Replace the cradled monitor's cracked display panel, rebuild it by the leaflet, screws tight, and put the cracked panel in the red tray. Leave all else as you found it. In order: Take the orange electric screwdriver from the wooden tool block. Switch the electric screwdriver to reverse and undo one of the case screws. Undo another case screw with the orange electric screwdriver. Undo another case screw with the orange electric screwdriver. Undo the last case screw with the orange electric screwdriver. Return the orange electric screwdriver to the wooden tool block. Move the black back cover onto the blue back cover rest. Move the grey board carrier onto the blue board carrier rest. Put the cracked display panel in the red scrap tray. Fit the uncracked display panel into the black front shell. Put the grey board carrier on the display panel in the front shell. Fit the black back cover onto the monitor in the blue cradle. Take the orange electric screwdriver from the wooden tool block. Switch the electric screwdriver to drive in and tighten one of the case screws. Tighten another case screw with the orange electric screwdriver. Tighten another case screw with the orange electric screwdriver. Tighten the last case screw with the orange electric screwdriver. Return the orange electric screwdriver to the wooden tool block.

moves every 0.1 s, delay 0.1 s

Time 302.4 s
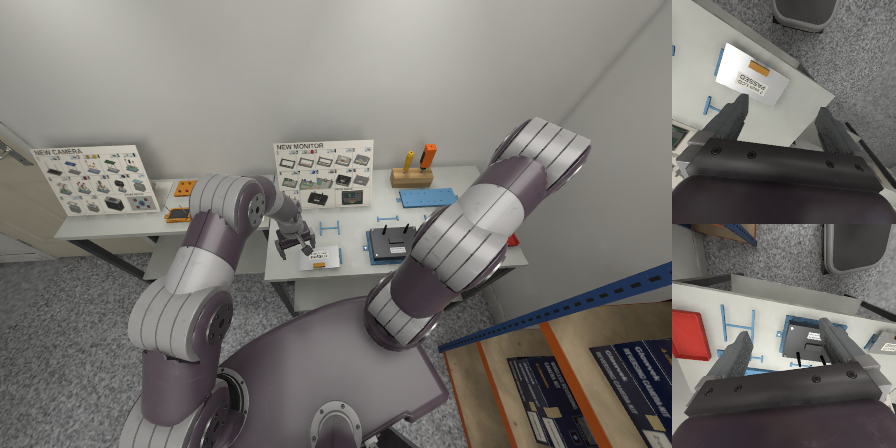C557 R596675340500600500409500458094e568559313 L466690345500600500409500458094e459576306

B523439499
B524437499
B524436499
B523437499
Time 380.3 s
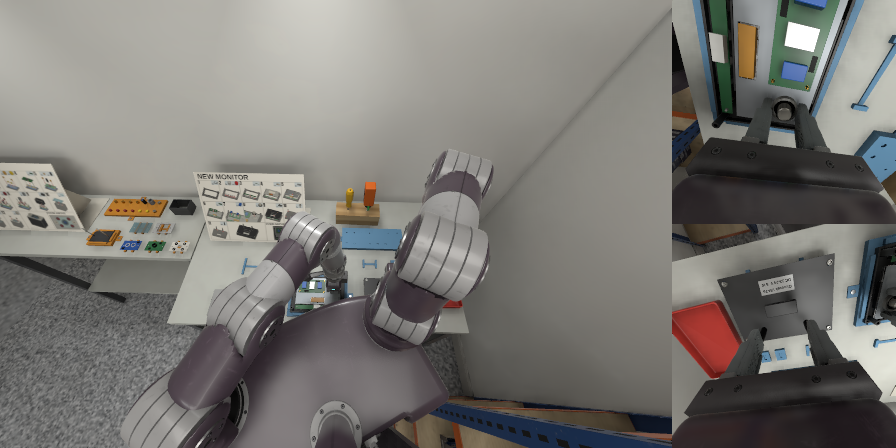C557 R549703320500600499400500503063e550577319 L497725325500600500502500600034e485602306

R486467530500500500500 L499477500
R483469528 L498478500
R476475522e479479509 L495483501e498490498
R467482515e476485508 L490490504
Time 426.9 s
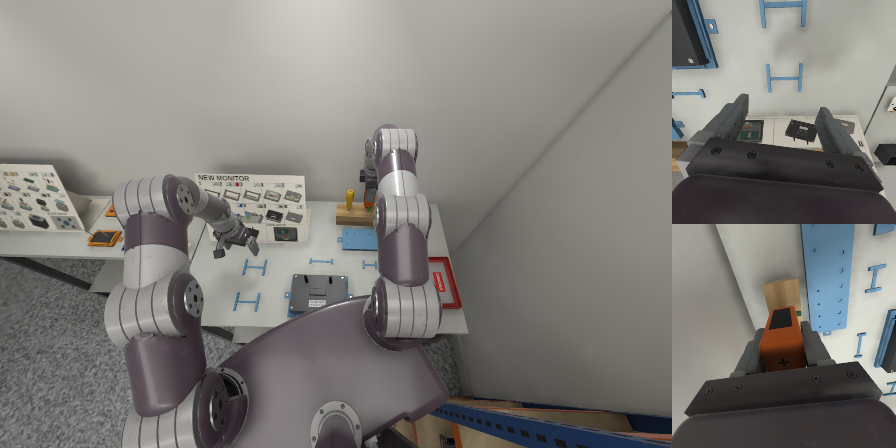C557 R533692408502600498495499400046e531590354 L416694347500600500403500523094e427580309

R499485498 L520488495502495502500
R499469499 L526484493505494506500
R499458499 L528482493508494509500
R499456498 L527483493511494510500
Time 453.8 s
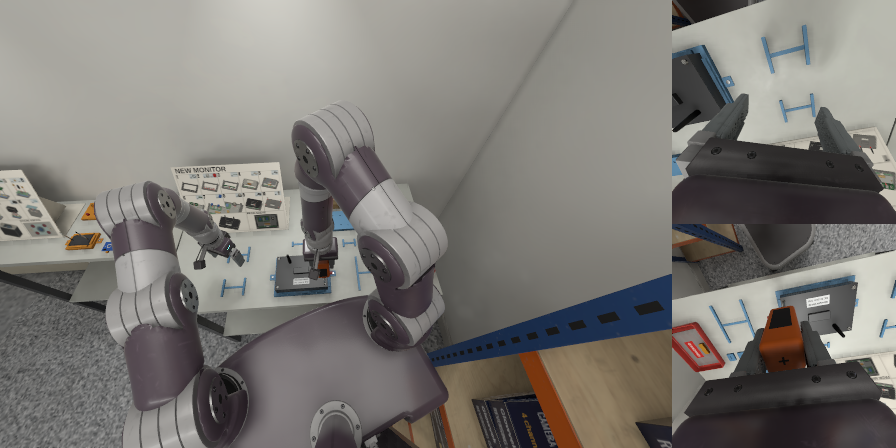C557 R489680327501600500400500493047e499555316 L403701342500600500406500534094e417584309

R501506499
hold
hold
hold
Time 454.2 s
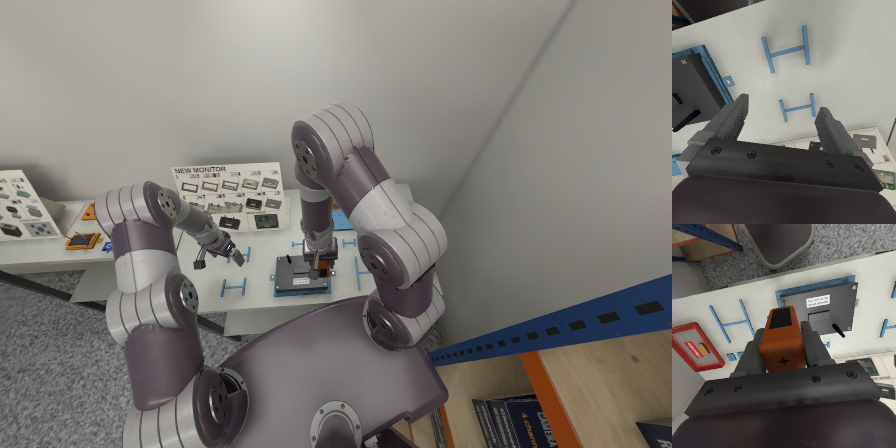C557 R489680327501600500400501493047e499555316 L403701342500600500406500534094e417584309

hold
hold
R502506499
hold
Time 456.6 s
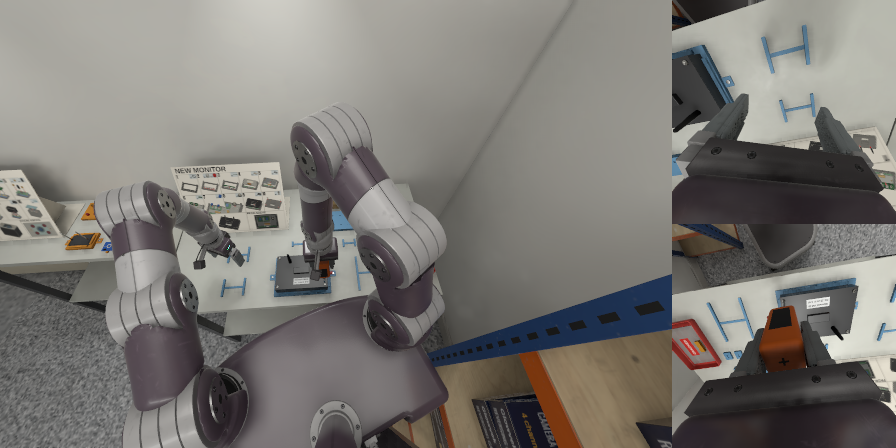C557 R489681327501600500401501488047e498555316 L403701342500600500406500534094e417584309

R502497498
hold
hold
hold
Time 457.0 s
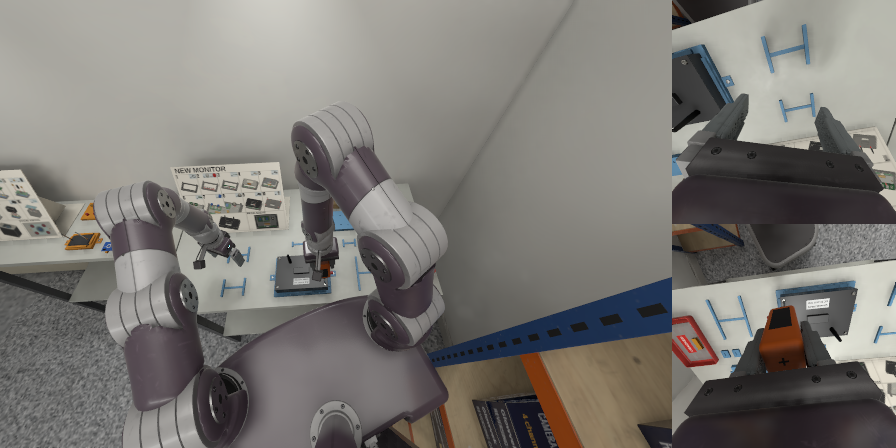C557 R489681326500600500401500486046e499555315 L403701342500600500406500534094e417584308

hold
R500496499
R500494499
R500490500
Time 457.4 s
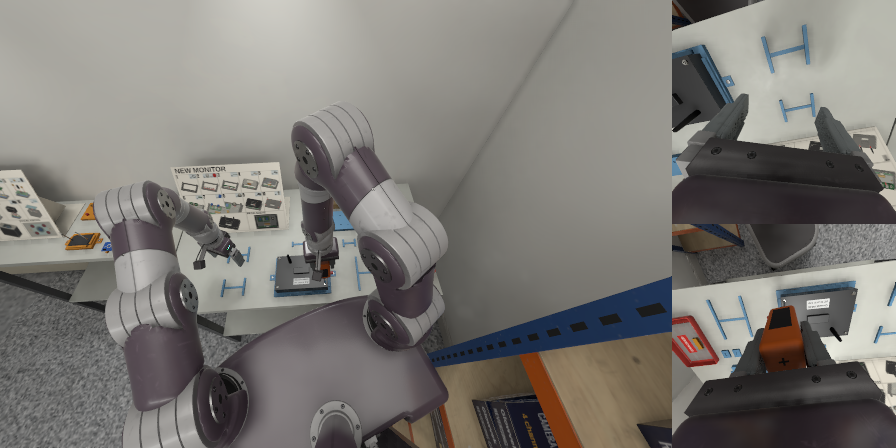C557 R489680326501600500401501486046e499555315 L403701342500600500406500534094e417584308

R501487501
R501489504
R500494510500501500500
R498497526500502500500
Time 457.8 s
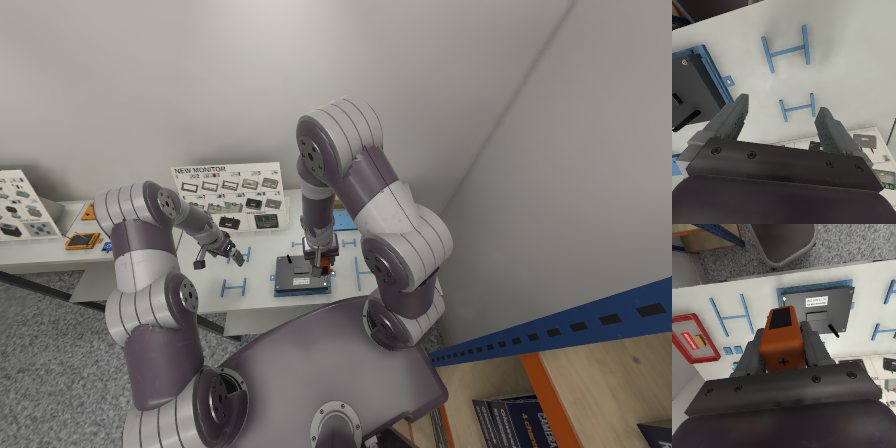C557 R489676327501600500401501486046e501551313 L403701342500600500406500534094e417584309

R497497542500503500500
R498497550500504500500
R498498549501504500500
R498498540502503500500
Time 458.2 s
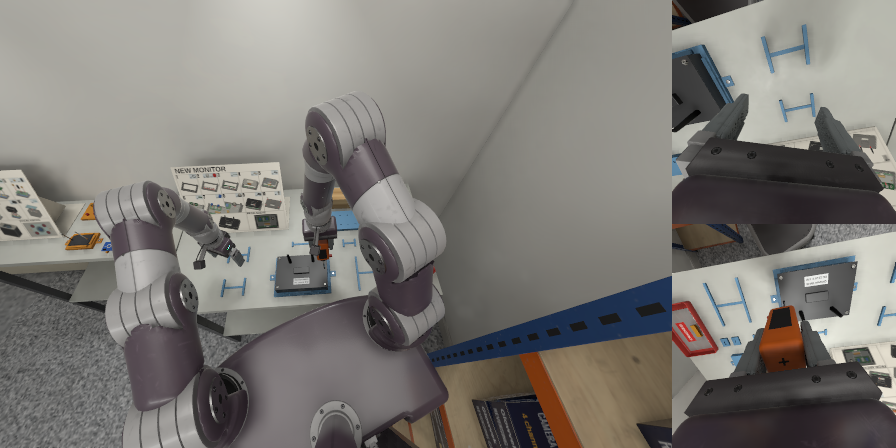C557 R488675343501600499400501490046e503554320 L403701342500600500406500534094e417584308

R499498527502502500500
R500497513
R500498503
hold
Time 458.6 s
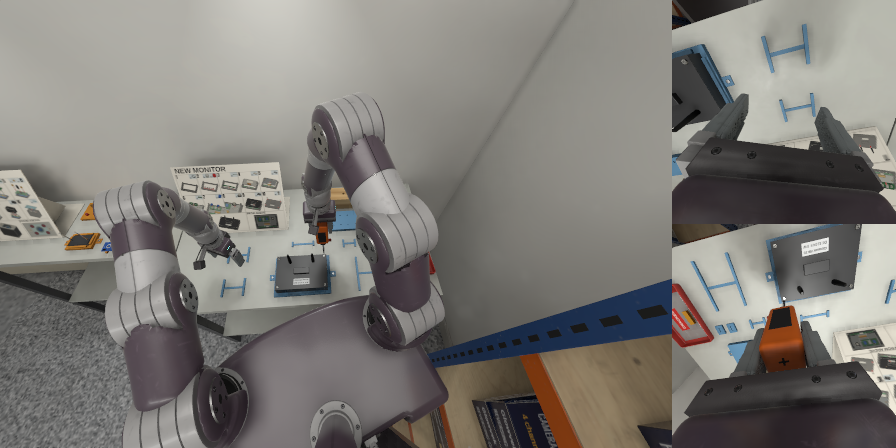C558 R487675356501600500400501493046e504557325 L403701341500600500406500534094e417584308

hold
R501503498500501501500
R501508496
R501508496500501501500
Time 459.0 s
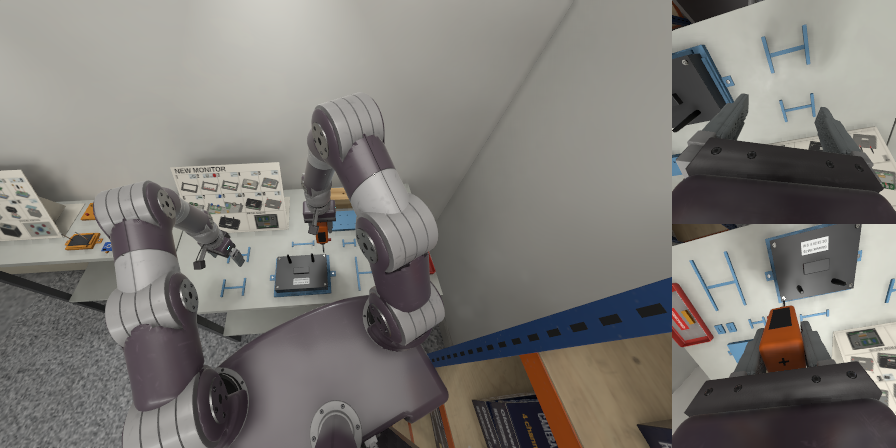C557 R487675356500600500400500493046e504558326 L403701342500600500406500534094e417584308

R500506497
R500505499
R500504499
R500503499
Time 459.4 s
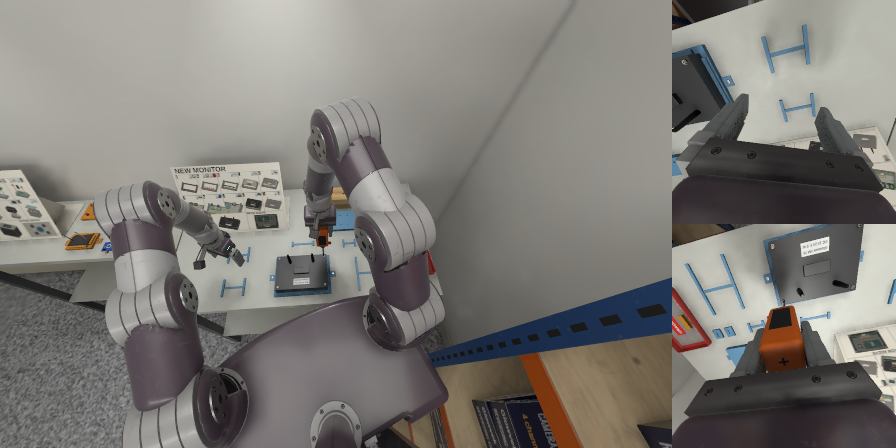C557 R487680355500600500400500495046e503560327 L403701342500600500406500534094e417584308

R500503498
R500504498
hold
R501505499
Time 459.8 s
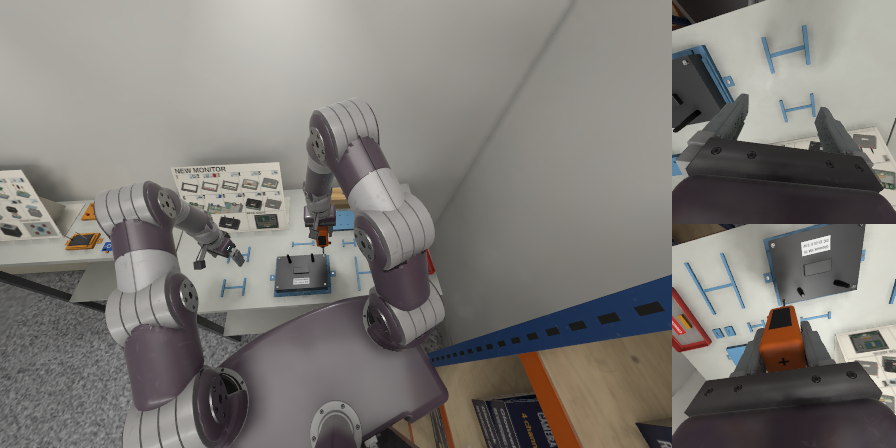C557 R487680356500600501400500495046e503560328 L403701342500600500406500534094e417584309

hold
R500506498
hold
hold
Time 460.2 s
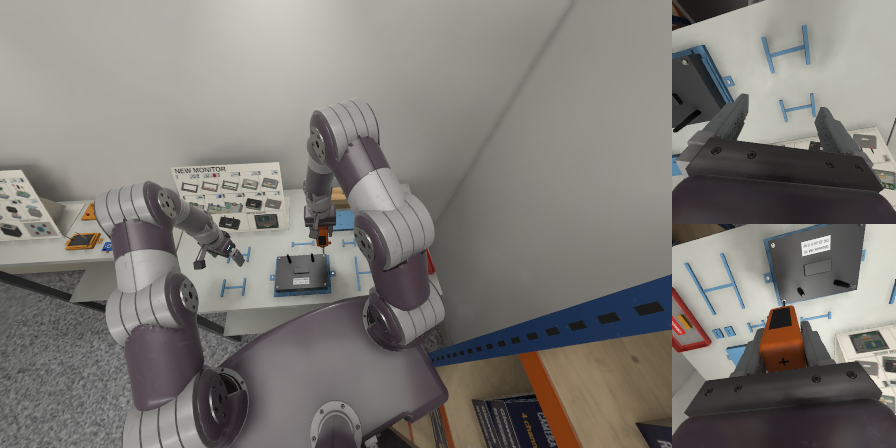C557 R487680356500600500400500495046e503561328 L403701342500600500406500534094e417584309

hold
R501506499
hold
hold
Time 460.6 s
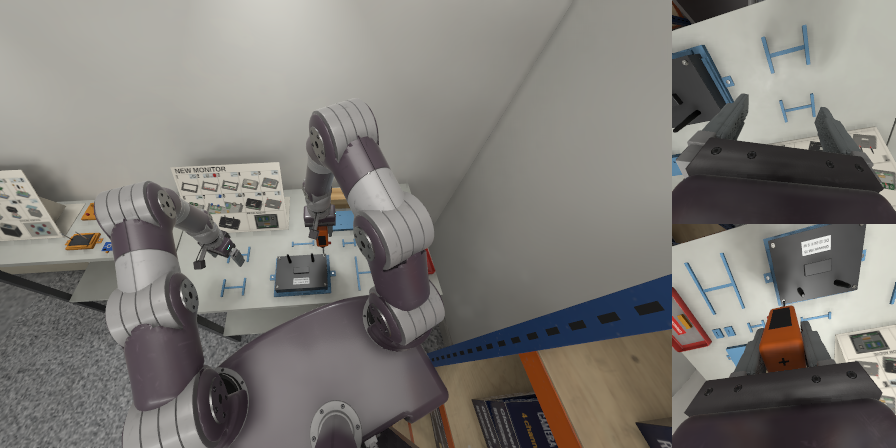C557 R487680356500600500400500495046e503561329 L403701342500600500406500534094e417584309

hold
R500506498
hold
hold
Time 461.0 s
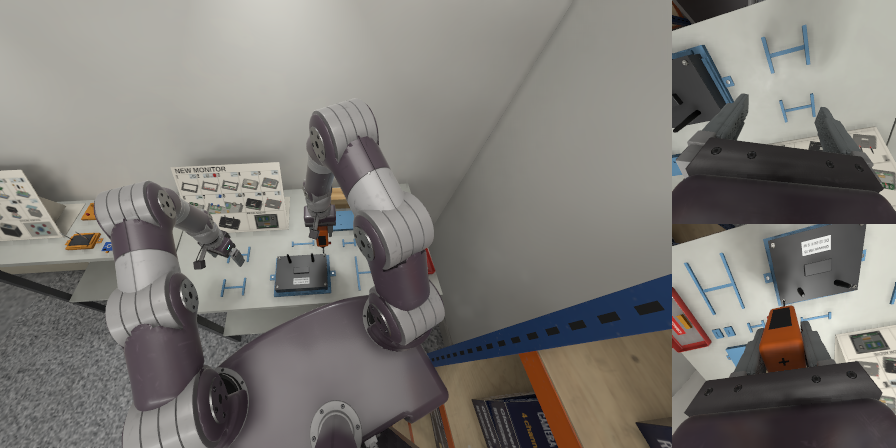C557 R487681356500600500400500495046e503561329 L403701342500600500406500534094e417584309

hold
R501506498
hold
hold
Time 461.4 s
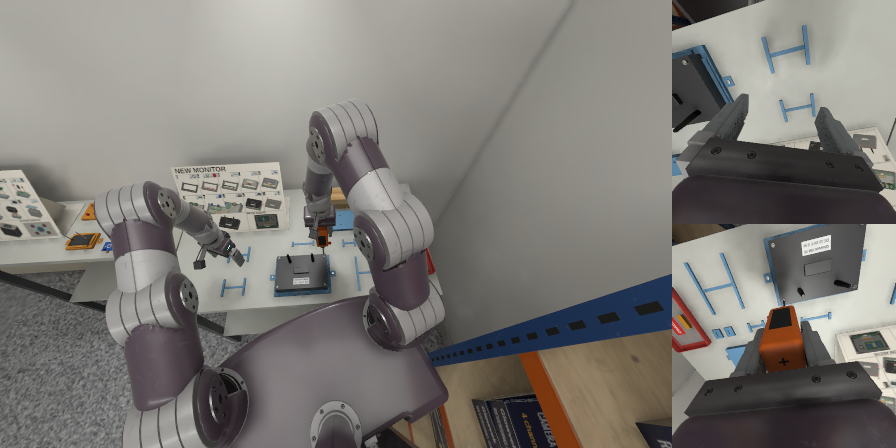C557 R487681356500600500400500495046e502561329 L403701342500600500406500534094e417584309

hold
hold
hold
hold
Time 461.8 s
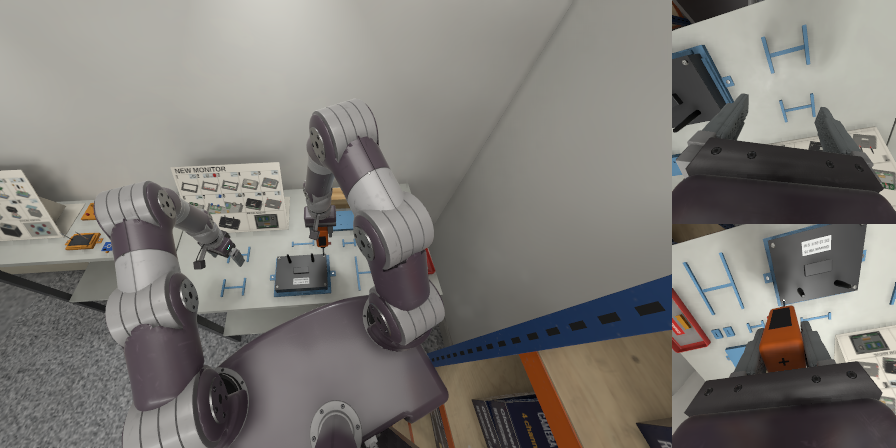C557 R487681356500600500400500494047e503561329 L403701342500600500406500534094e417584309

hold
hold
hold
hold
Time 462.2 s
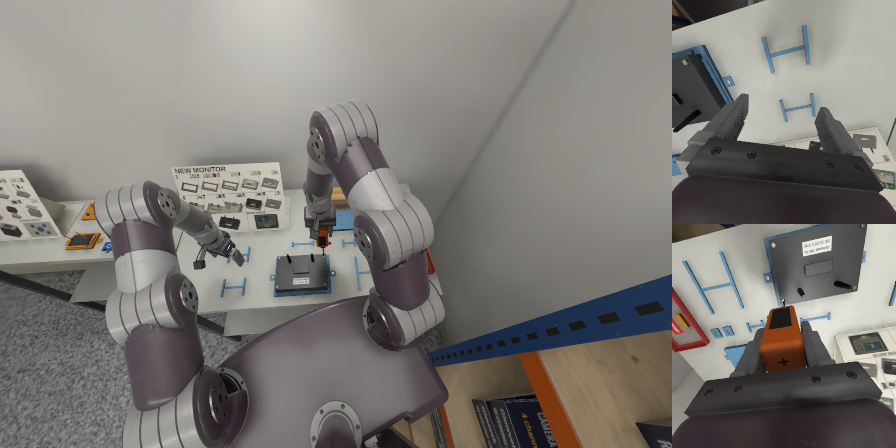C557 R487681356499600500400499493047e502561329 L403701342500600500406500534094e417584309

hold
hold
hold
R500505498500500500500
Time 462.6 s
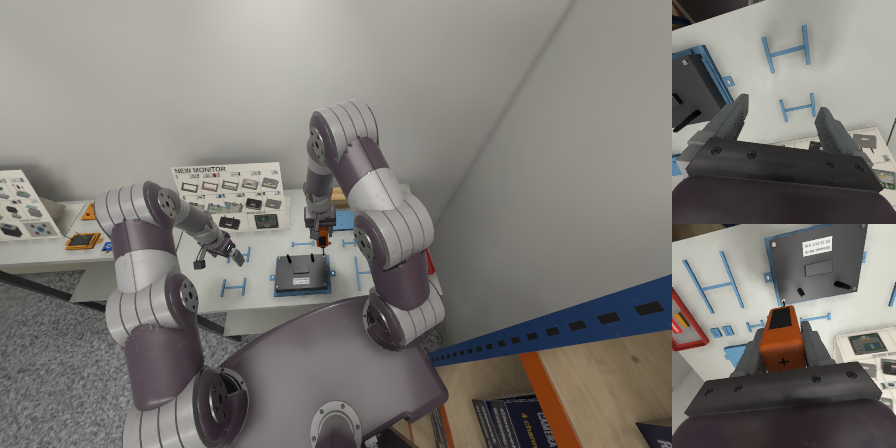C557 R487681356500600500400500493047e502561329 L403701342500600500406500534094e417584309

R500505498500498500500
R501505498500497501500
R501504499500496501500
R501501499500497500500
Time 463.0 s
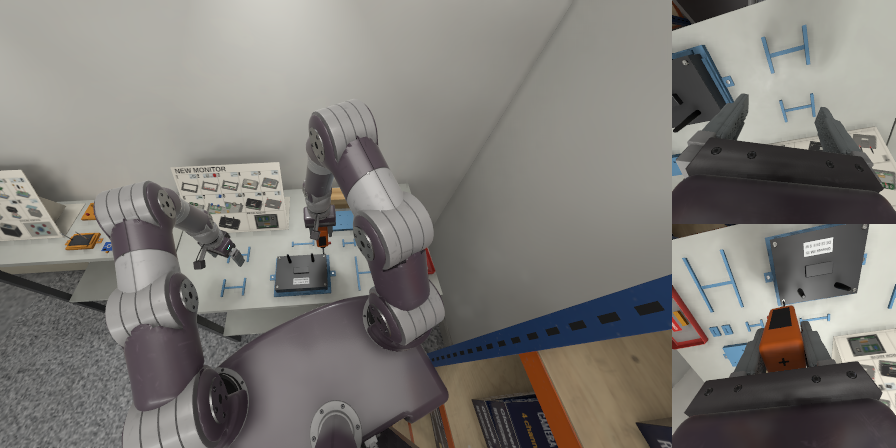C557 R487681356500600501400500491047e502561329 L403701342500600500406500534094e417584309

R501498499500498500500
R501497498
hold
hold
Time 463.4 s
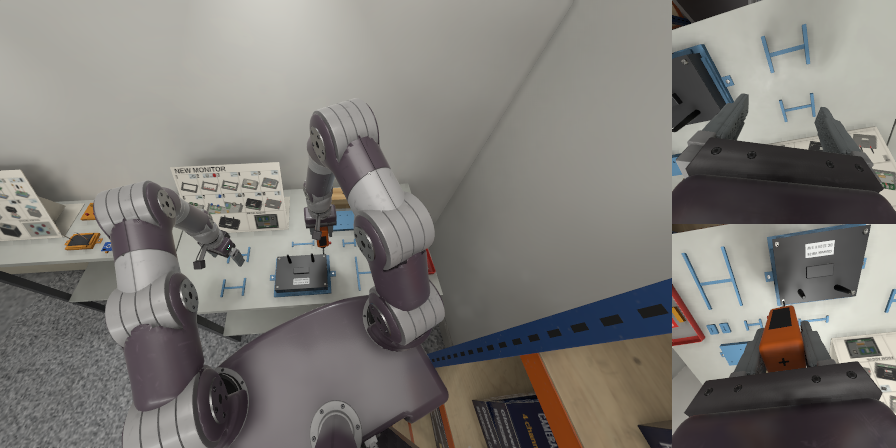C558 R487681355499600500401499487046e503561328 L403701342500600500406500534094e417584308

hold
R500497499
R500494500
R500489500
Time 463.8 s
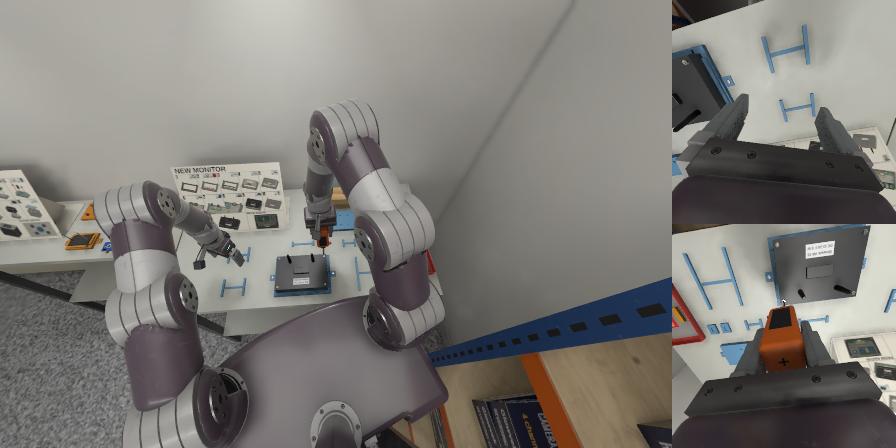C557 R487680355500600500401500487046e503560328 L403701342500600500406500534094e417584308

R501486501
R503489503500498500500
R505493505500495500500
R509496512500490500500
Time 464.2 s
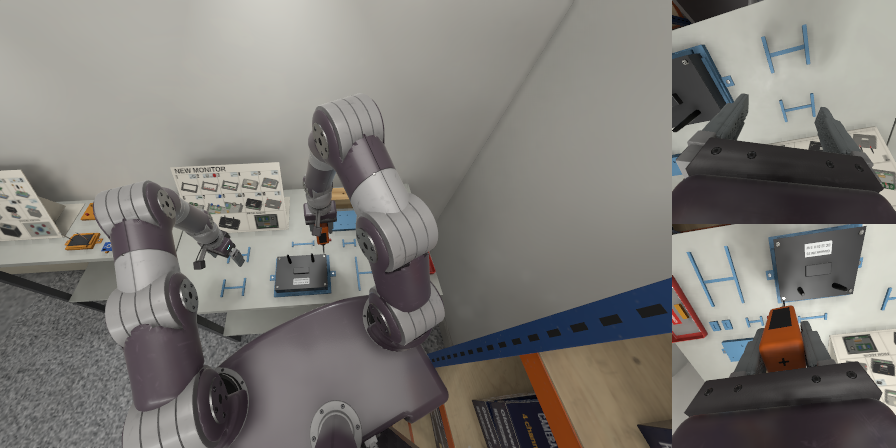C557 R488676356500600500401500485046e504558326 L403701342500600500406500534094e417584308

R513497519500485500500
R516497521500482500500
R516497521501482500500
R516496521501482500500
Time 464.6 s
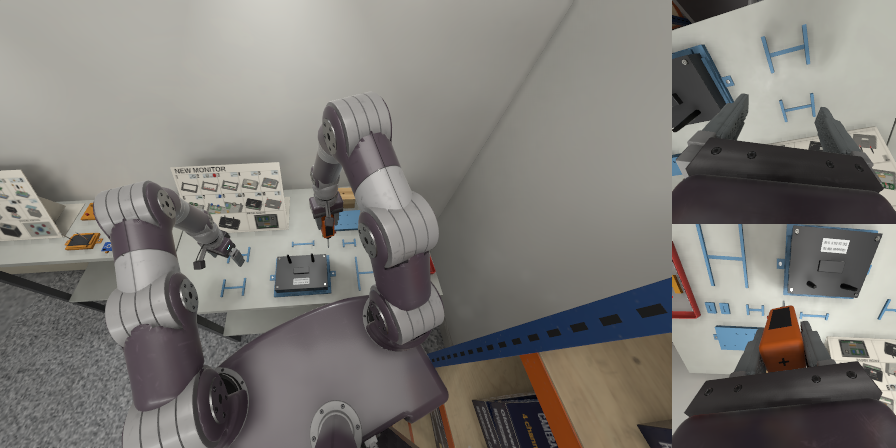C557 R492675362499600500405499469046e508559329 L403701342500600500406500534094e417584308

R516496521501482500500
R516496521501482500500
R515497521500482500500
R515497521500482500500
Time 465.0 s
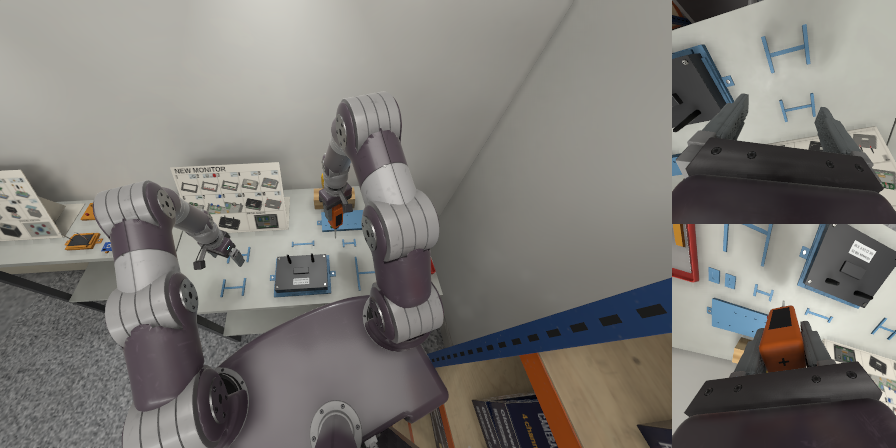C557 R499674373499600500419499441046e513561333 L403701342500600500406500534094e417584308

R516497521501482500500
R516496521501483500500
R515496520501483500500
R515497520501482500500
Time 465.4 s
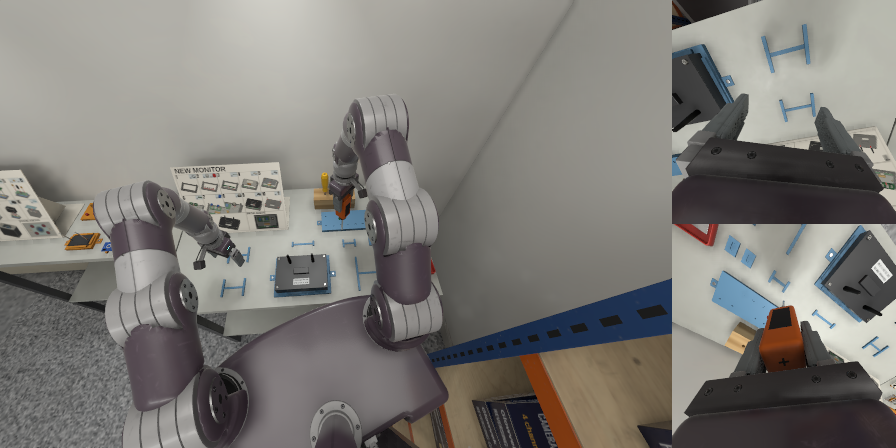C558 R506674383499600500438499422046e517564338 L403701341500600500406500534094e417584308

R515496521501482500500
R516496521500482500500
R515497521501482499500
R515497521501483500500
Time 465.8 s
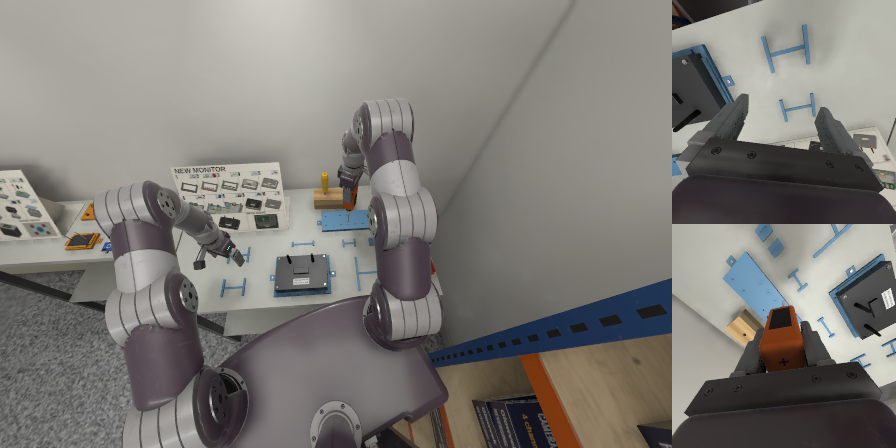C558 R513673393498600499462499408046e521568342 L403701341500600500406500534094e417584308

R515496521501483500500
R515496521501482500500
R515496520501482500500
R512496515501486500500
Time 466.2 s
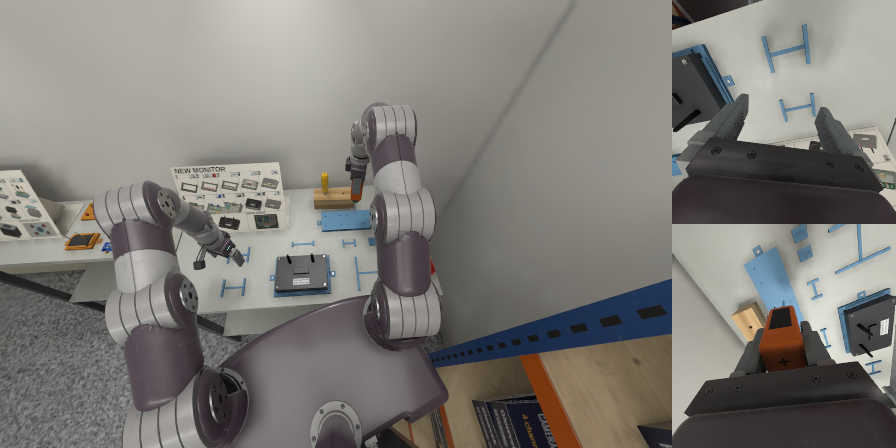C558 R519672402499600499488499401046e525574346 L403701341500600500406500534094e417584308

R508497510501491500500
R504497504501495500500
R501498500
hold
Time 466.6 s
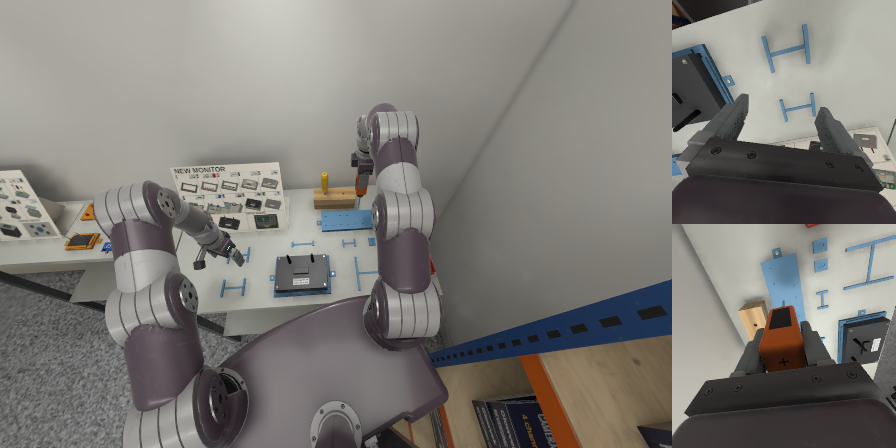C558 R523672408498600500504500400046e527577348 L403701341500600500406500534094e417584308

hold
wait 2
R498497498
hold
hold
